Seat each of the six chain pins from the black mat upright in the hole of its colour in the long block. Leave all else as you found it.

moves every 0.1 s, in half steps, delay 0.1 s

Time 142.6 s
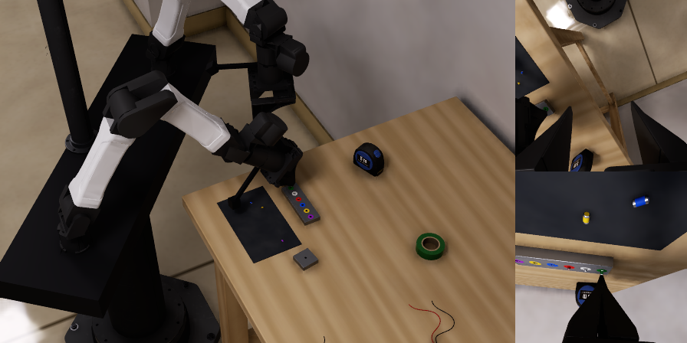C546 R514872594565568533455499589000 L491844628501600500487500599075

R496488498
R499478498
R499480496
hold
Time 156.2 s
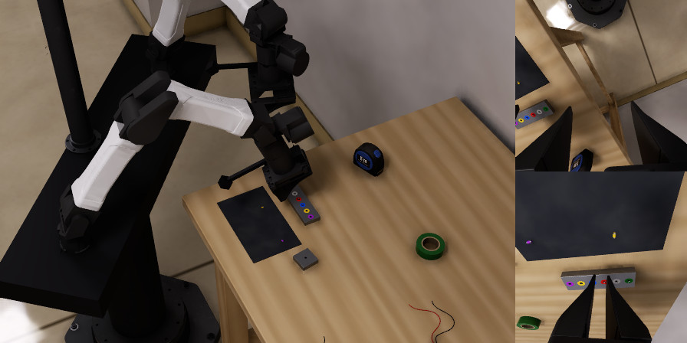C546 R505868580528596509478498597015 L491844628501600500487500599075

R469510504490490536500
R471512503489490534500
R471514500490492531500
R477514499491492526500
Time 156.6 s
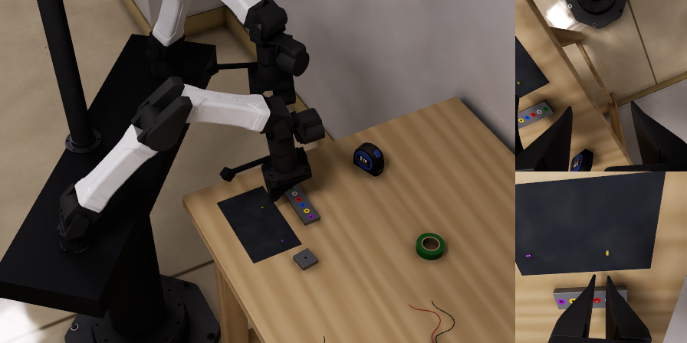C546 R500869580508600503473499596015 L491844628501600500487500599075

R482514498492494520500
R488516501495496513500
R494516502497498509500
R496514501497498507500
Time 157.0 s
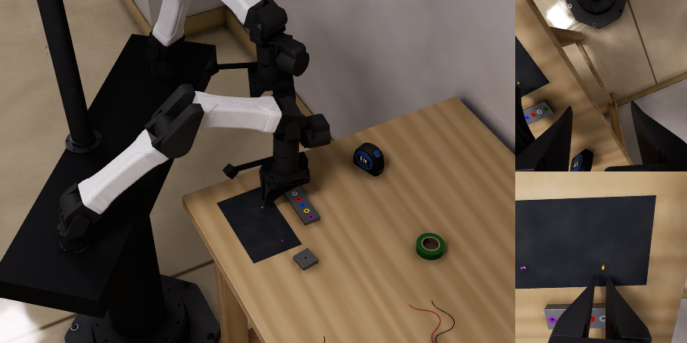C546 R496872580493600497469501595015 L491844628501600500487500599075

R498514501
R498514501
R498512501
hold
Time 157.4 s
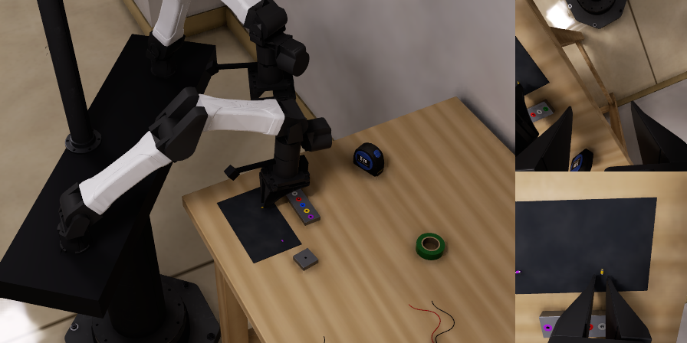C546 R496874580491600497469501595015 L491844628501600500487500599075

hold
hold
R499510498
R500514500
R498514504
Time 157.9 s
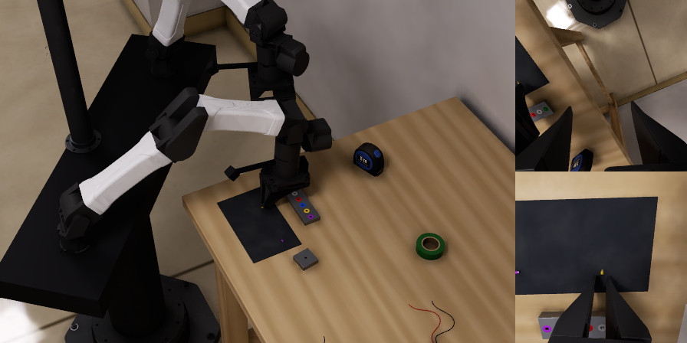C546 R496874580491600497469501595015 L491844628501600500487500599075

R498514501
R498512501
R497510499
R497510499
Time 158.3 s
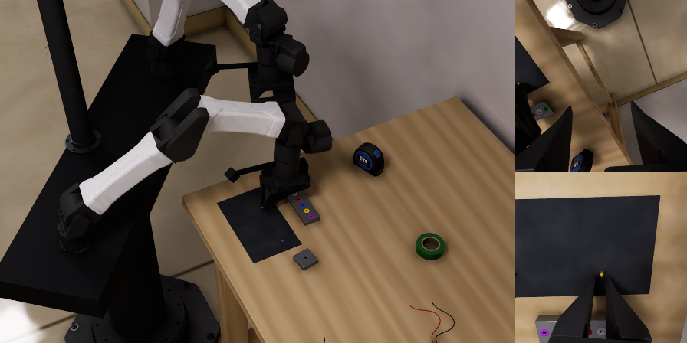C546 R496875580491600497469501595015 L491844628501600500487500599075

hold
hold
R497510499499498503493
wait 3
R500510500498500501495
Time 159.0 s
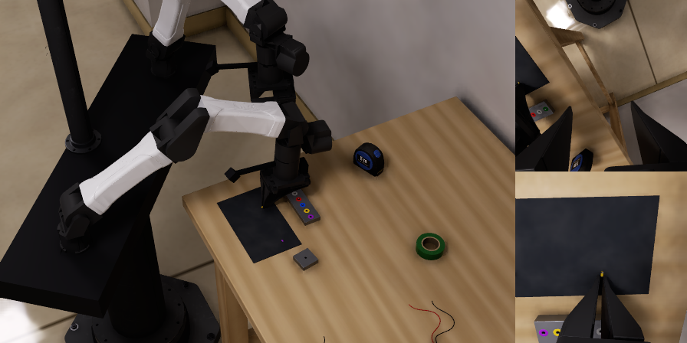C546 R496875580491600497469500595005 L491844628501600500487500599075

hold
hold
hold
R501488502499498498500
R504470502501498497500
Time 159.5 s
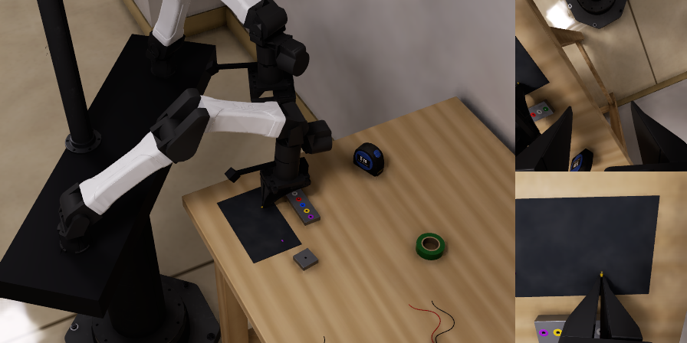C546 R496875580491600497469500595003 L491844628501600500487500599075

R511468498505502489500
R521474495510504479500
R530474494513506469500
R534476494514506464500
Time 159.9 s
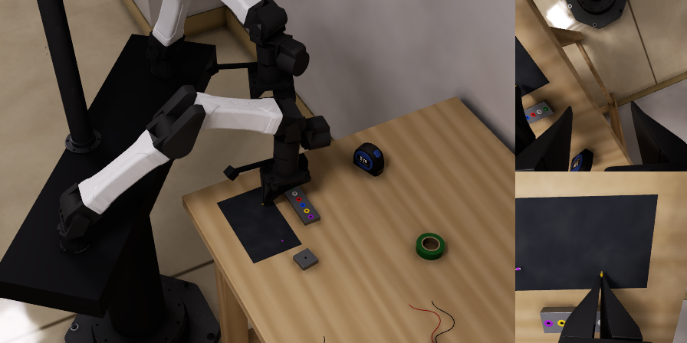C546 R498871580499600501470499595003 L491844628501600500487500599075

R534478494513506462500
R532484493513506462500
R532486493513504462500
R532486493513504462500
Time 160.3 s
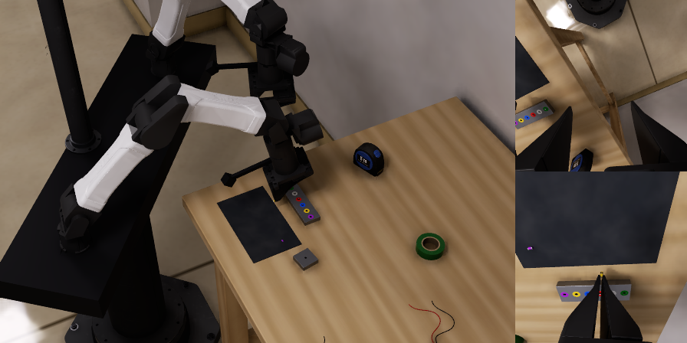C546 R505868579522597508473498596003 L491844628501600500487500599075

R534486494512504461500
R537486494512504461500
R536488493512504461500
R536490493511504459500
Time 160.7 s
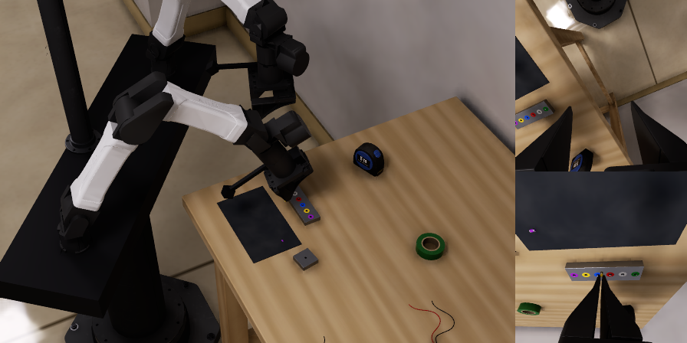C546 R511867577547587515475497597003 L491844628501600500487500599075

R535492491509504460500
R535496491507504461500
R527506489506504467500
R519514489505502472500
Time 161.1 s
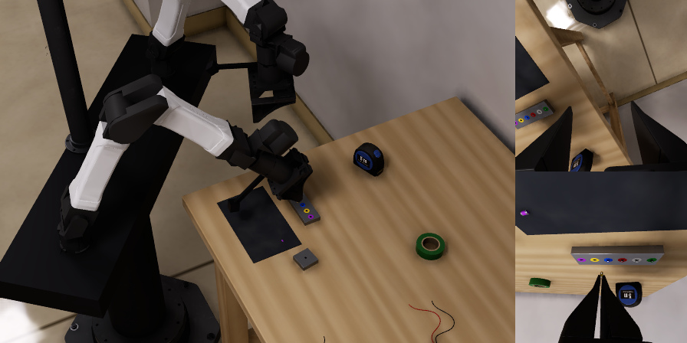C546 R518866576568570519477497597003 L491844628501600500487500599075

R517514493504502478500
R514514495503502483500
R507516496500500490500
R501518494499500496500
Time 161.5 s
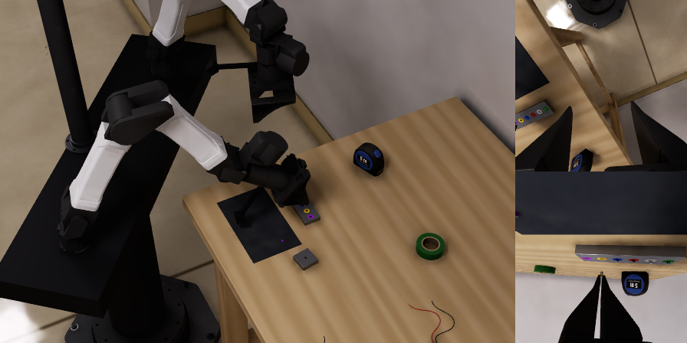C546 R522868575579557520478496597003 L491844628501600500487500599075

R499518496
R498514497
R499510496
hold
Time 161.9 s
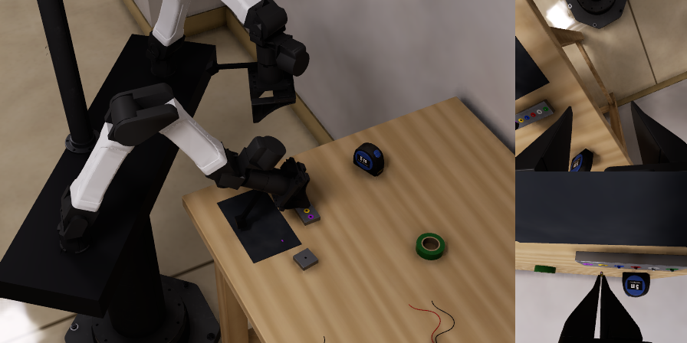C546 R522870575581556520478497597003 L491844628501600500487500599075

hold
R499506498
hold
R497510499
R495514503501496502500
R496516501
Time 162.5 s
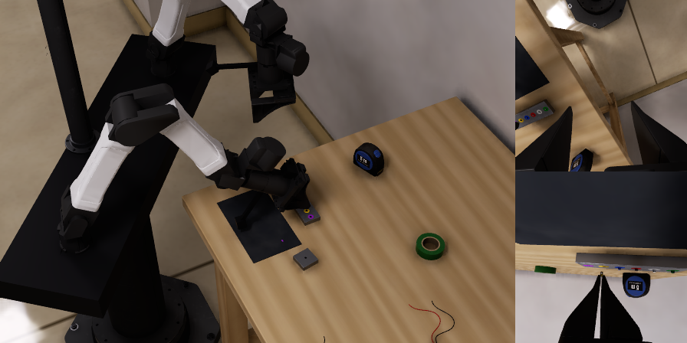C546 R522871575581556520478497597003 L491844628501600500487500599075

R496516505
R498516501
R501516497498500501500
R498516501
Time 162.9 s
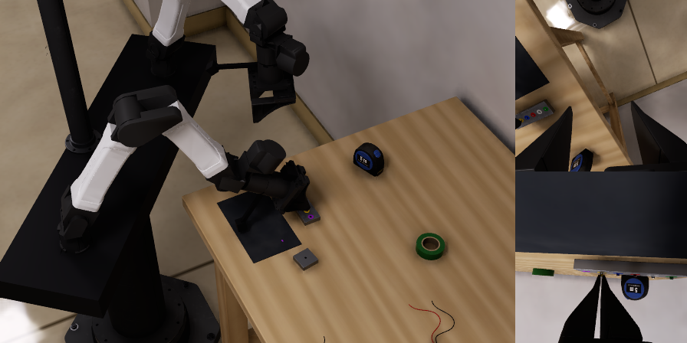C546 R522873575580555522476496597003 L491844628501600500487500599075

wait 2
R496506501499500503500
R496498501501498502512
hold
R495498503
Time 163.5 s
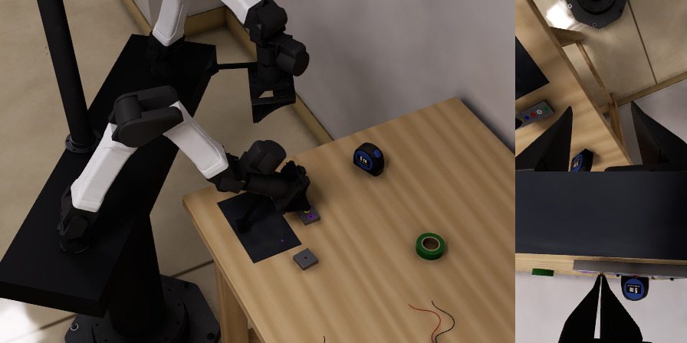C546 R523873575580555522476496597014 L491844628501600500487500599075

hold
hold
R497486499500500500500
R498476501501500497500
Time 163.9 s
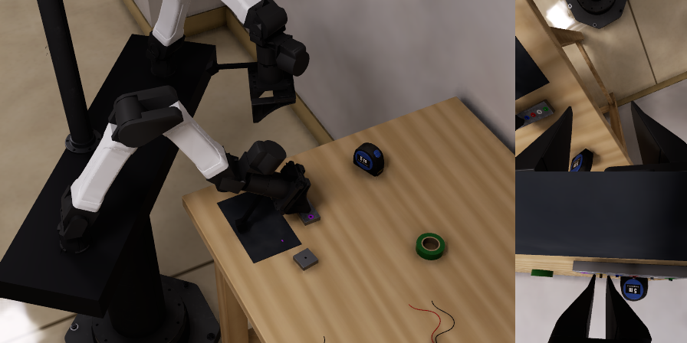C546 R522873576580556522476496597015 L491844628501600500487500599075

R500478500
hold
hold
hold
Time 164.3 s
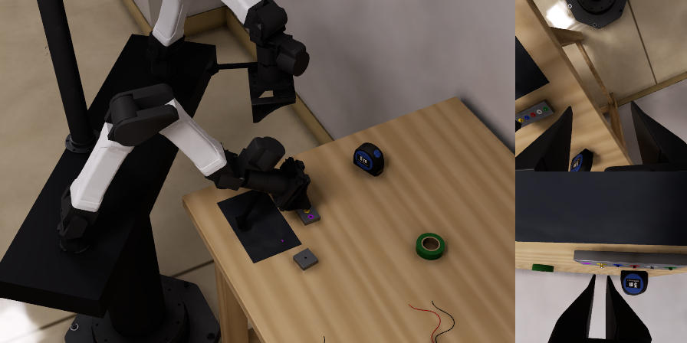C546 R522870576581554523476496597015 L491844628501600500487500599075

R504506499498500511486
R510512500495498521500
R514514507494498526500
R509516506494498526500
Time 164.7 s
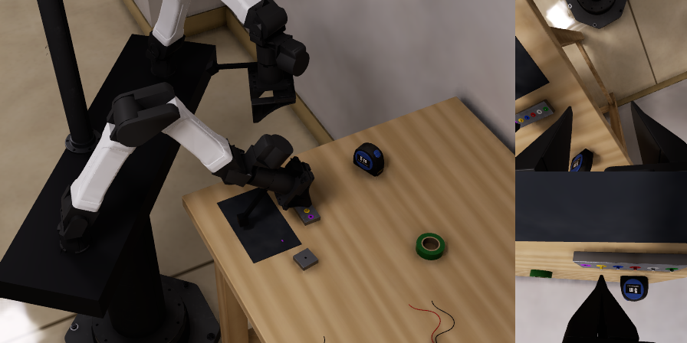C546 R524871577574563522475496597000 L491844628501600500487500599075

R502518499495500518500
R498516497
R496514498
hold
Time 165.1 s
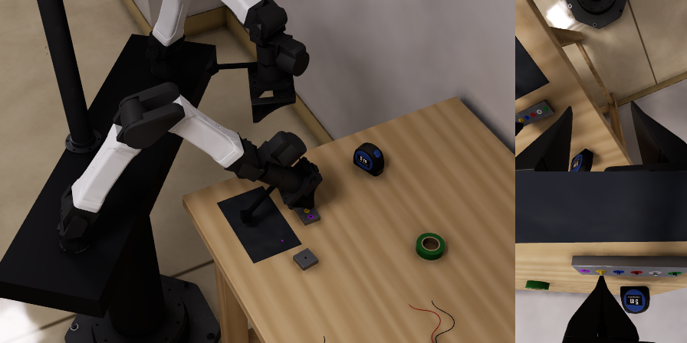C546 R524873577569569520476496597000 L491844628501600500487500599075

hold
R499506498
hold
R497504499
R495494496500500500500
R491490497
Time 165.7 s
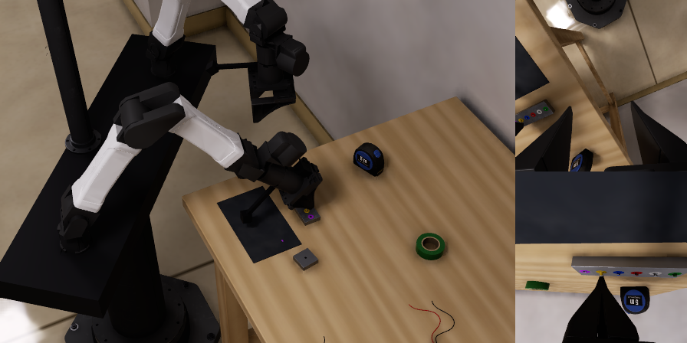C546 R525873576570569520476496597000 L491844628501600500487500599075

R489492495
R493492497501500497500
hold
R499488498500500500514
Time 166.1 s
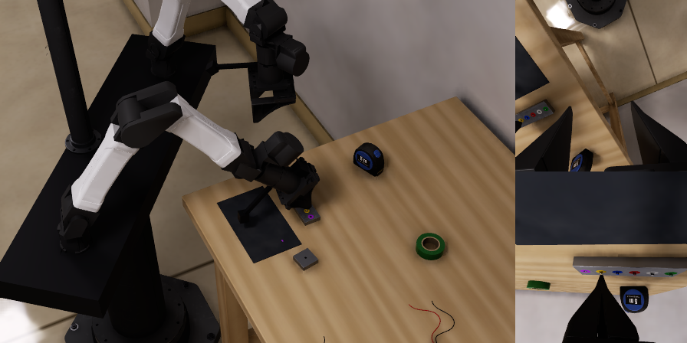C546 R523872576570569520476496597000 L491844628501600500487500599075

R502478499
R503474498
R504478499501500497500
hold
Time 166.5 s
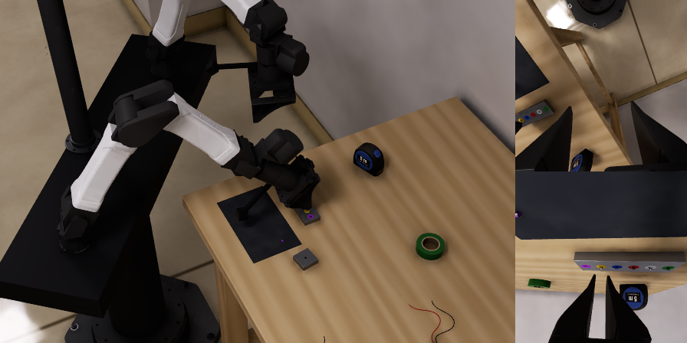C546 R522870576569569520476496597014 L491844628501600500487500599075

hold
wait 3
R502486499499508503500
R499482496498516508500
R494486487497524517500
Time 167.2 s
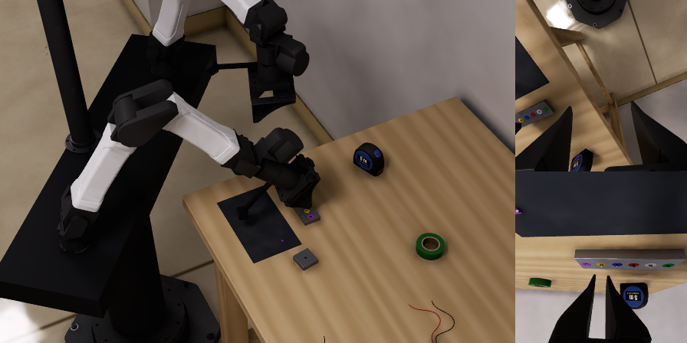C546 R522870576569570519477496597014 L491844628501600500487500599075

R489494483496528522500
R489498476497532524500
R488502472499534523500
R484502477500532524500
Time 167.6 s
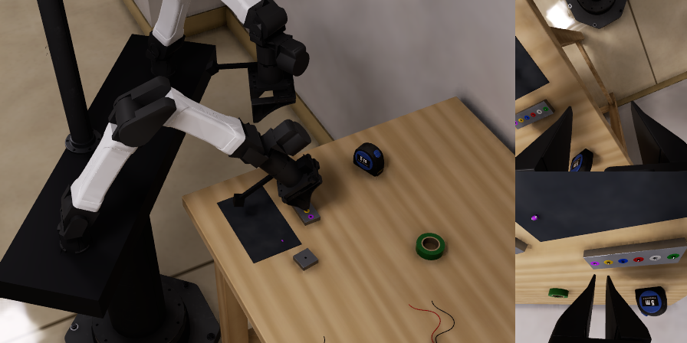C546 R521868572561579505497496600014 L491844628501600500487500599075

R483502475501532526500
R485500474501534526500
R485500474502534525500
R485502478504532524500
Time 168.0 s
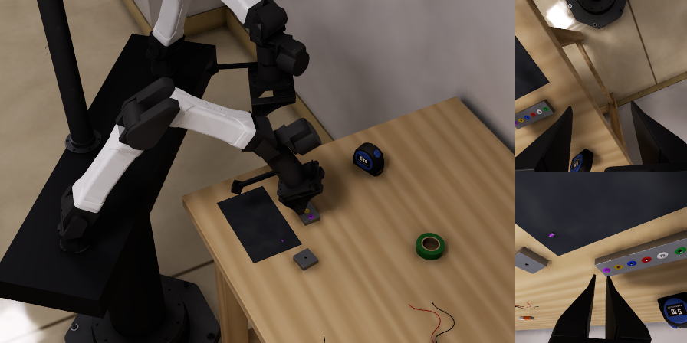C546 R517867567545589492522498598014 L491844628501600500487500599075

R484504480507532524500
R484504480508532523500
R485504478508532523500
R485506478508532523500
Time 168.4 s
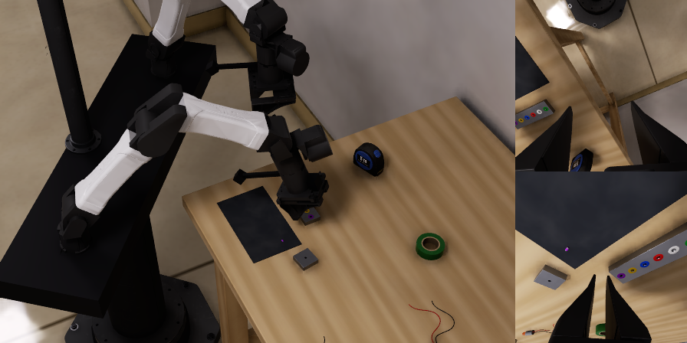C546 R515868564530595489540498592014 L491844628501600500487500599075

R487508477510532522500
R485510478512532521500
R485510478515532522500
R485510478515532522500
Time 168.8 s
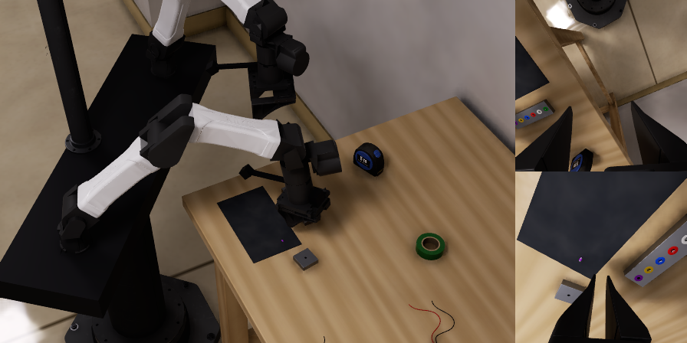C546 R512868559513599491559500581014 L491844628501600500487500599075

R487512480516532520500
R486512483514528517500
R488514486513524513500
R490514490512520511500
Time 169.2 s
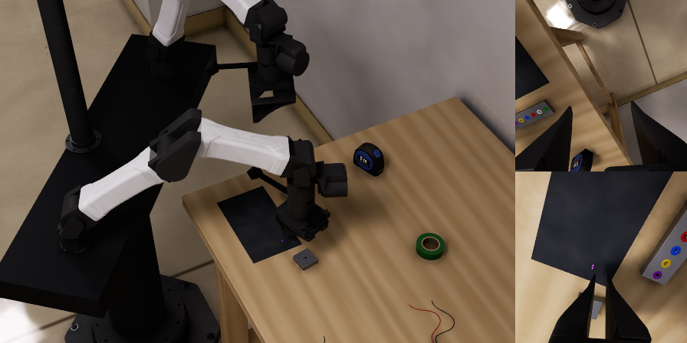C546 R509870555499600499574501567014 L491844628501600500487500599075

R490516492508514509500
R494518494504510507500
R496518498503506505500
R497516499
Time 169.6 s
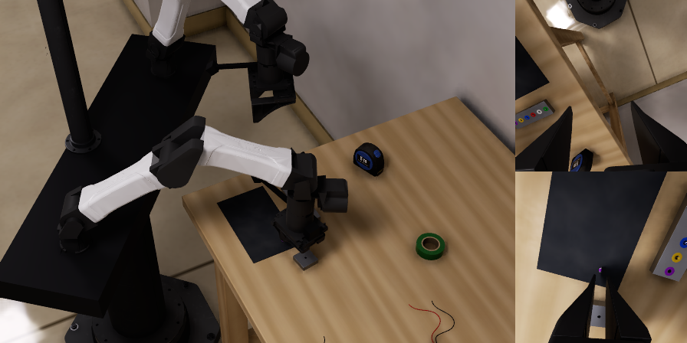C546 R508872553494600505581502559014 L491844628501600500487500599075

R499512498
R500508500
hold
hold
hold
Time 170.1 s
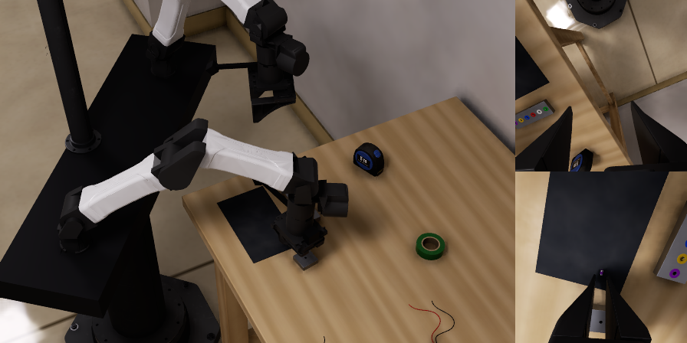C546 R508874553493600506581502559014 L491844628501600500487500599075

R500512500
R501516502
R501516502
R501514497
R498512501
